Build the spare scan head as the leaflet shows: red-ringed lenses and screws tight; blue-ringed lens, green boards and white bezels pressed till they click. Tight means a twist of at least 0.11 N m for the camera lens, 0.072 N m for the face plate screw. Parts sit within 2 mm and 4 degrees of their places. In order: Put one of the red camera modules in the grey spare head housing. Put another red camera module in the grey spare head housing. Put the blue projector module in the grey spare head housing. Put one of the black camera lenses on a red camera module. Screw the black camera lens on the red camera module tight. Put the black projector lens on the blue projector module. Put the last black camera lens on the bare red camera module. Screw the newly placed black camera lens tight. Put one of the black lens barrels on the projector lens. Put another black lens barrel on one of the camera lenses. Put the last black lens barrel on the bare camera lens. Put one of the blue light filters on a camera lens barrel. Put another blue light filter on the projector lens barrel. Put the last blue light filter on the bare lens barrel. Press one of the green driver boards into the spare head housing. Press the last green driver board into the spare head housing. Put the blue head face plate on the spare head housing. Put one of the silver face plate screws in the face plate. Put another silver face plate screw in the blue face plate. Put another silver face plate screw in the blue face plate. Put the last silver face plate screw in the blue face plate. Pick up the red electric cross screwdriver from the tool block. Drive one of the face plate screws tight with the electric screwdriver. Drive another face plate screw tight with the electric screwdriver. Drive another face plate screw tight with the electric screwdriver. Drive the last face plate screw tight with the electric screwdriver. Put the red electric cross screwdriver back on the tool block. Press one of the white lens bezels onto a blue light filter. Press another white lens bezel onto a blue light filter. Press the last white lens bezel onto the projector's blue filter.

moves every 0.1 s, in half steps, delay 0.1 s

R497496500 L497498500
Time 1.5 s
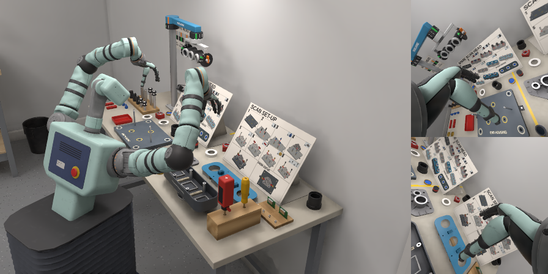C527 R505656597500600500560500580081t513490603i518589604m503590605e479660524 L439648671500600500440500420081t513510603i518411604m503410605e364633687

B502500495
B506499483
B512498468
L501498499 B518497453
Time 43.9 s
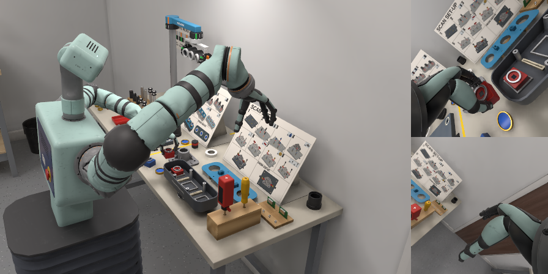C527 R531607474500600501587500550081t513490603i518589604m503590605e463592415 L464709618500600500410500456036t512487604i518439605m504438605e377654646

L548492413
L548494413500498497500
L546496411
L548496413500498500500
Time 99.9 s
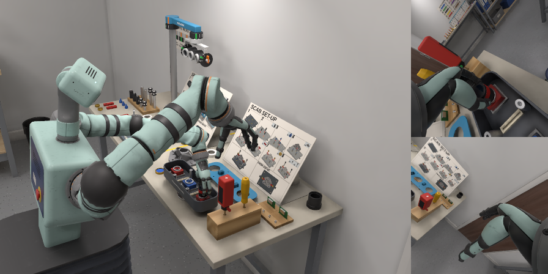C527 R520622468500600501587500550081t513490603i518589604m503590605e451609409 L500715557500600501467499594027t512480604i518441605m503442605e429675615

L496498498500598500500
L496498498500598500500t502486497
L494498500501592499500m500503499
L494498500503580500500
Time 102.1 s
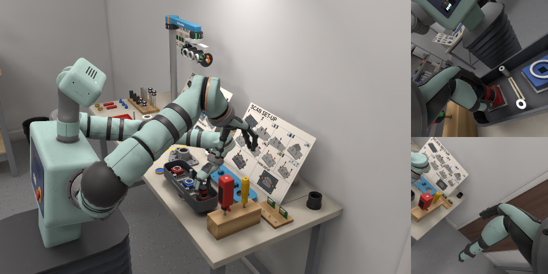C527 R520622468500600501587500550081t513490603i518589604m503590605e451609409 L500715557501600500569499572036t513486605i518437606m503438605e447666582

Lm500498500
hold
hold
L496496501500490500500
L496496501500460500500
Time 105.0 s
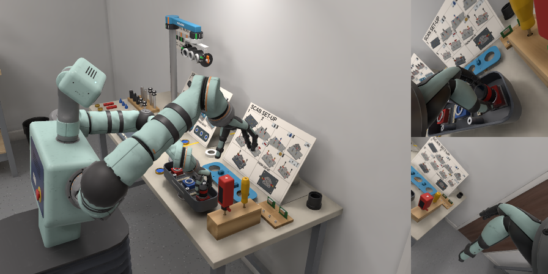C527 R520622468500600501587500550081t513490603i518589604m503590605e451609409 L500715558500600499435499424042t513488605i518433606m503434605e441664601

Lt500495500i500506500m500505500
Lt499500500i500503500m500502500
Lt500494499i500503499
Lt501487497i499507498m500502499
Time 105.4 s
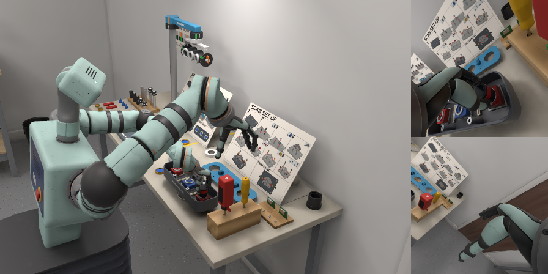C527 R520622467500600501587500550081t513490603i518589604m503590605e451609409 L500715558499600499435499424031t513484605i518440606m503440605e441664601

Lt501480494i499511497m500505498
Li499511497
Lt501481495i500514497m500505499
L497498500500510500500i500515496
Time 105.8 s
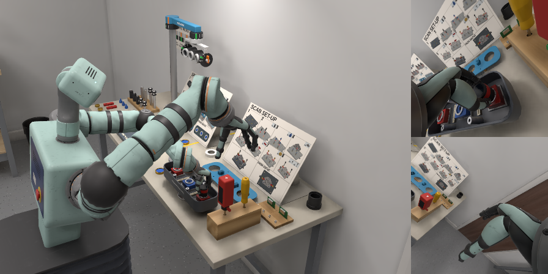C527 R520622467500600501587500550081t513490603i518589604m503590605e451609409 L500715558499600499435499424027t513480604i517440605m503441604e441664601

L499498499501540499500
L499498499501568499500
L497498500500586500500
L497498500500596500500e458520558
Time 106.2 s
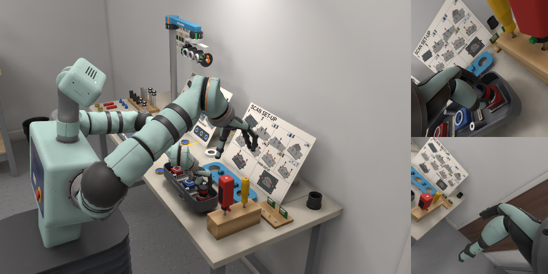C527 R520622467500600501587500550081t513490603i518589604m503590605e451609409 L500715557499600500416499445026t512480604i518441605m503442604e437667606

L497498497499598499500
L497498497497598500500
L497498500497598500500
L496498498497598500500
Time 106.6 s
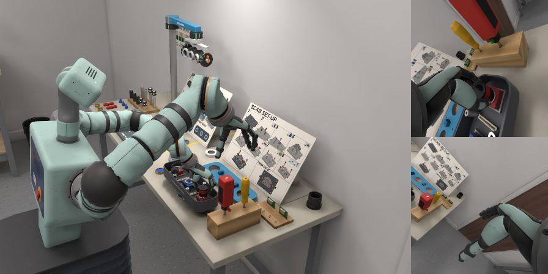C527 R520622468500600501587500550081t513490603i518589604m503590605e451609409 L500715557499600501401499516026t512480604i518441605m503442604e428670617

L496498498497598500500
L497498500497596500500t504481495
L497498500497596500500
L496498498500598500500
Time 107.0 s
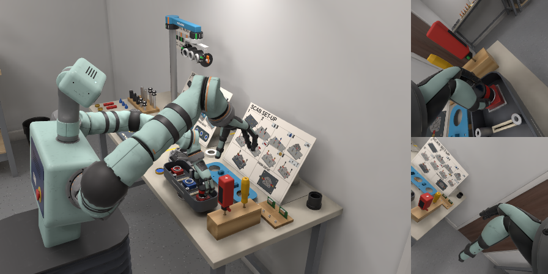C527 R520622468500600501587500550081t513490603i518589604m503590605e451609409 L500715557500600501439499579026t512480604i518441605m503442604e427672618

L496498498500598500500
L496498498500598500500
L496500498500598500500
L496498498500594500500
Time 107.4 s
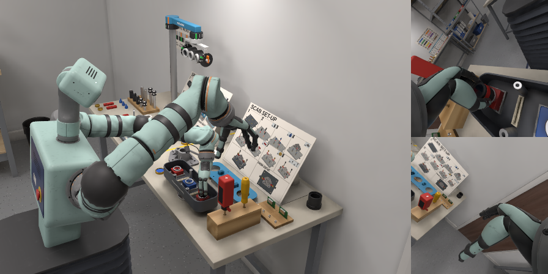C527 R520622468500600501587500550081t513490603i518589604m503590605e451609409 L500715557501600500510500600026t513480604i518441605m503442604e437672605

L496498498501582501500
L494498500503564500500
L493498498503534500500
L493498501503510500500
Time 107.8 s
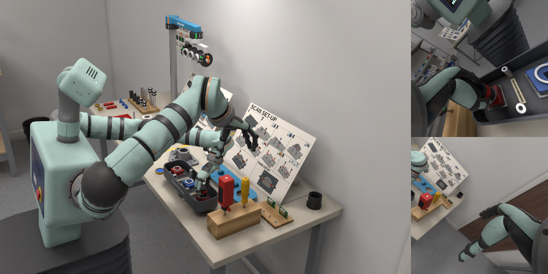C527 R520622467500600501587500550081t513490603i518589604m503590605e451609409 L500715557500600499566501576026t514481604i518441605m503443604e446667584

L493498501t500481495i499513497
hold
L496496501500500500500
hold
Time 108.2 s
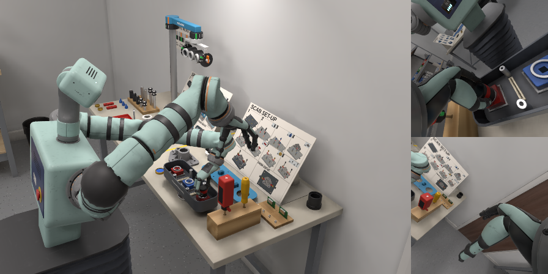C527 R520622468500600501587500550081t513490603i518589604m503590605e451609409 L500715557500600499569500572026t513481604i518441605m503443604e447666582

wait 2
Lt500486497i499510498m501503499
L494498500t500495499i500503499m500501499
Lt500501500i500499500m500499500
L494498500503500500500t500501500
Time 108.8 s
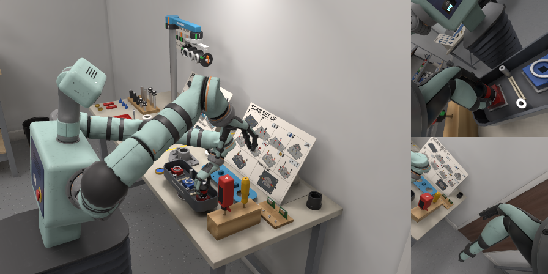C527 R520622468500600501587500550081t513490603i518589604m503590605e451609409 L500715557500600499569501572027t513481604i518441605m503442604e447666582

Lt500501500i500498500m500498500
L494498500500500500500t500501500i500497500m500497500
Lt500505500i500494500m500493500
Lt500506500m500493501
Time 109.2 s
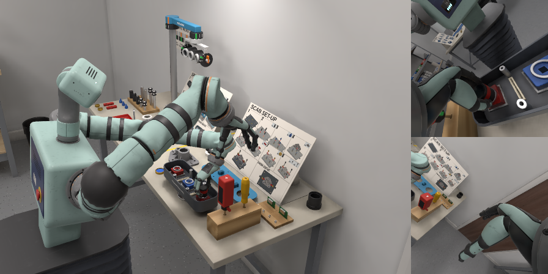C527 R520622467500600501587500550081t513490603i518589604m503590605e451609409 L500716557500600500569500572032t513484605i518438605m503440604e447666581

Li500496500
Lt500502500
hold
hold
L494496503500494500500
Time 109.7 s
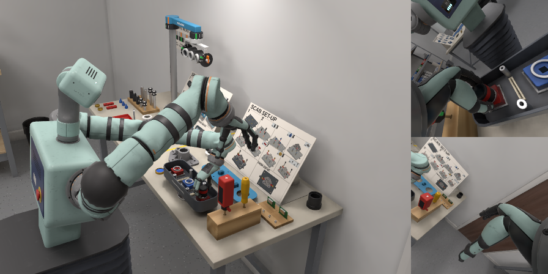C527 R520622468500600501587500550081t513490603i518589604m503590605e451609409 L500716557500600500569500572043t513489605i518433605m503434605e447666581

L494496503501466499500m500499500
L493496501501436499500
L494496503500416500500
L497496503499406501500
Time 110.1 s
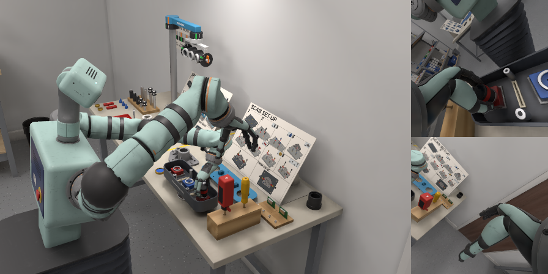C527 R520622467500600501587500550081t513490603i518589604m503590605e451609409 L500716557500600502548499587043t513489605i518433605m503433605e443669593

L497496500497402500500
L497496500499402499500e450508576
L499498501499402499500
L499498501499402499500
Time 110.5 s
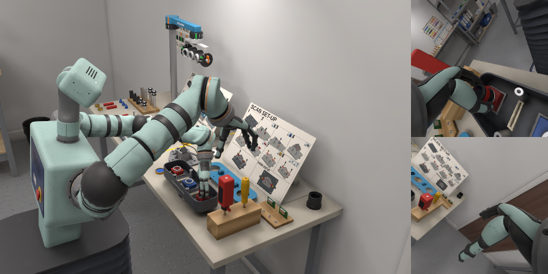C527 R520622468500600501587500550081t513490603i518589604m503590605e451609409 L499715557499600502477498597044t513489605i518433605m503433605e432673612

L497496500499404499500
L496496501497404497500
L497496503499404499500
L499496501499402499500e516494485
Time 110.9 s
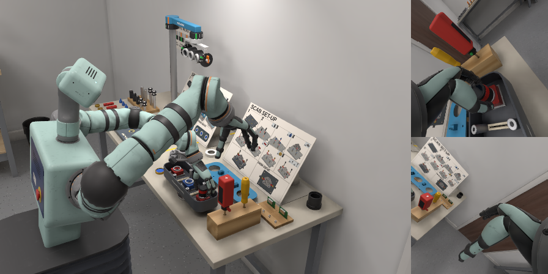C527 R520622468500600501587500550081t513490603i518589604m503590605e451609409 L499716557499600501417498556044t513489605i518433605m503433605e427668620

L500496500500402497500
L499496501501402499500
L499496501500402500500
L499496501501404499500
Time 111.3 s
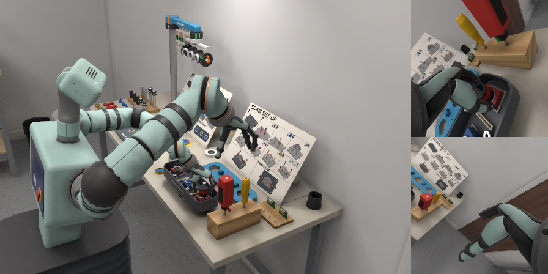C527 R520622468500600501587500550081t513490603i518589604m503590605e451609409 L500715557499600499401499484044t513489605i518433605m503433605e432666614

L497496503503416500500
L497496503503430500500
L496496501503460500500
L497496500501488501500
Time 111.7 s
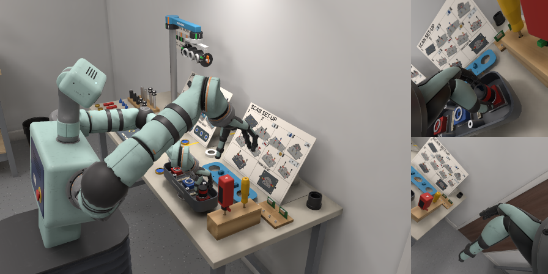C527 R520622467500600501587500550081t513490603i518589604m503590605e451609409 L500715558501600499431500428044t513489605i518433605m503433605e440661602

hold
L496496501
Lt500497500i500503500m500503500
Lt500495500i500505500m500505500
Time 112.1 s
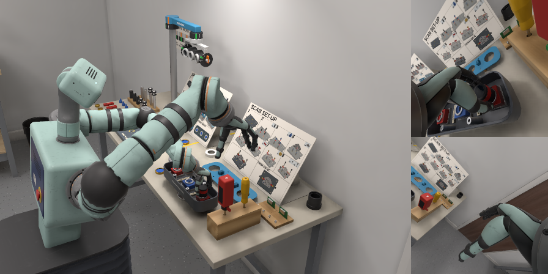C527 R520622468500600501587500550081t513490603i518589604m503590605e451609409 L500715558500600499435499424044t513489605i518433605m503433605e441660601

Li500505500m500505500
Lt499495500i500505500m500505500
Lt499496500i500505500m500505500
Lt500496500
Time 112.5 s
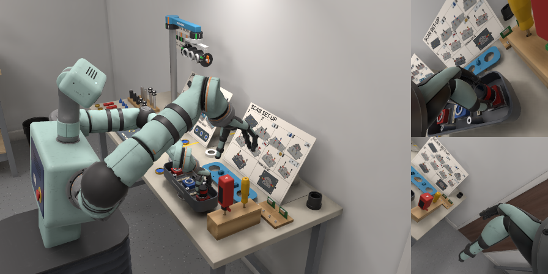C527 R520622467500600501587500550081t513490603i518589604m503590605e451609409 L500715558500600499435499424034t513484605i518438605m503438605e441660601

Lm500501500
Lt501490498i499506499m500502499
Lt501482495i499511497m501504498
Lt501480494i499513496m501505498
Lt502480494i500515496m500507498
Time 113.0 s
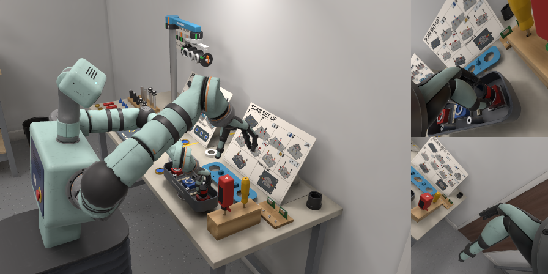C527 R520622467500600501587500550081t513490603i518589604m503590605e451609409 L500715558500600499435499424027t513481604i518440606m503442605e441660601

hold
L497498500500504500500
L499498501501532501500
L499496501501564501500t501482496i499513497m501505499
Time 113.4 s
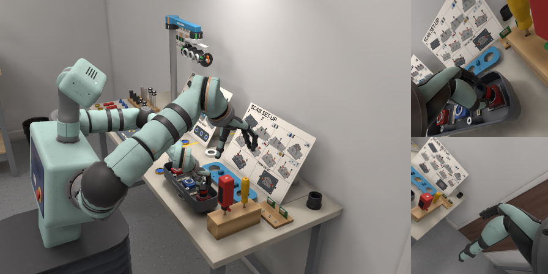C527 R520622467500600501587500550081t513490603i518589604m503590605e451609409 L500715557500600500431499428026t513481604i519441605m503443605e441661601

L497498500500584500500t501484496i499512497m501504499e462526556
L497498500499594499500t501486497i499511497
L496498498499598499500t501488497i499508498m500503499
L496498498499598499500t501491498i499507498m500502499
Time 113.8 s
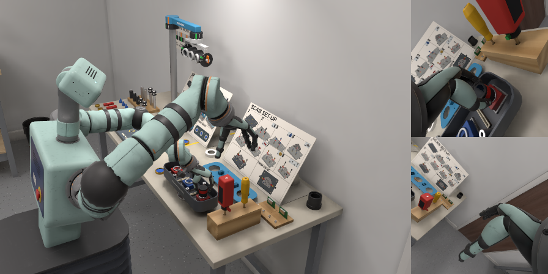C527 R520622468500600501587500550081t513490603i518589604m503590605e451609409 L500715558499600501401499484027t513481604i518441605m503443605e433666612

L496498498499598499500t500492499
L496498498499598501500t501490498i499509498m500503499
L496498498499598501500t501484496i500512497m501505499
L497498500497598500500t502482495i500513497
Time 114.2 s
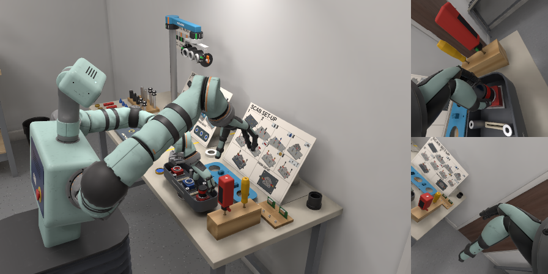C527 R520622468500600501587500550081t513490603i518589604m503590605e451609409 L500715557499600502417498556027t513481604i517441605m503442605e427667620

L497498500497598500500t502481495i500514497m501505499
L496498498497598500500t502482496i499513497
L496500498500598500500t502483496
L496500498500598500500t502485496i499511497
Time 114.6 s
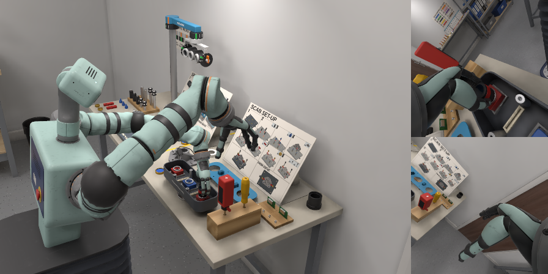C527 R520622468500600501587500550081t513490603i518589604m503590605e451609409 L500715557500600500477500597026t512481604i518441606m504442605e431671614

L494498500500598500500t502487497i499509498m500504499
L494500500500594500500t501489498i499508498m500503499
L496500501501584499500t501490498
L494498500503570500500
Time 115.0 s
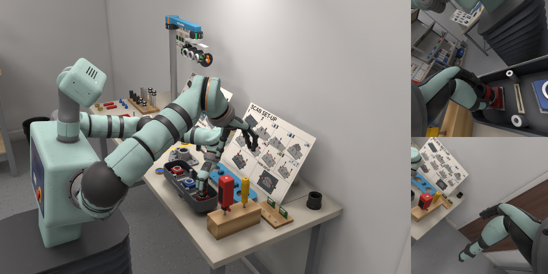C527 R520622468500600501587500550081t513490603i518589604m503590605e451609409 L500715557501600498548501588027t513482604i518441605m503443605e442669596

L494498500503540500500t501489498
Lt501487497
L494498503503502500500t501485497i500509498
hold
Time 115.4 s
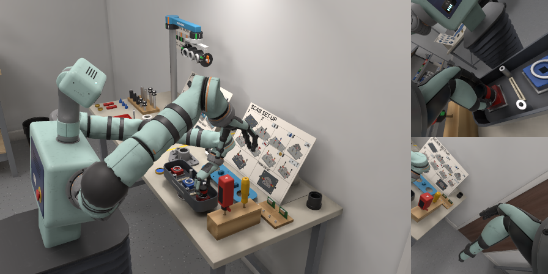C527 R520622468500600501587500550081t513490603i518589604m503590605e451609409 L500715557500600499569501573027t513482604i517442605m503443605e446666584

L494498500t501485497m500503499
Lt501489498i500507499
Lt500496500i500502500m500501500
Lt500501500i500499500m500499500
Lt500501500i500499500m500498500
L496498501t500501500i500498500m500497500
